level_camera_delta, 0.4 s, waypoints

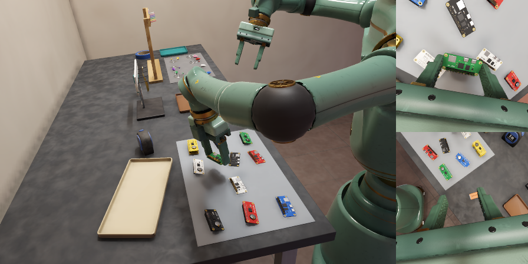R 130 325 918, -36 80 -48, -93 -25 28, 52. L 7 476 631, 16 99 -2, 60 -12 -79, 64. Camera 537, -5 53 85, 100 9 0

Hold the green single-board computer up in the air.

R491515518483531500500 L514478594494452480490
